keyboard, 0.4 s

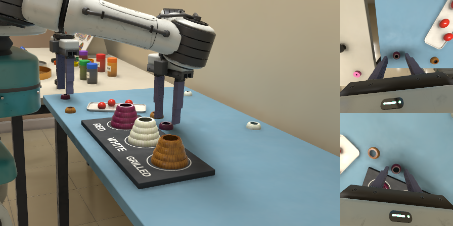R 10 327 1051, 0 100 0, 71 0 -70, 57. L -333 325 1303, 0 100 0, 58 0 -81, 64. Camera 361, 2 29 96, 100 -5 0

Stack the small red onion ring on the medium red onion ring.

R> f3
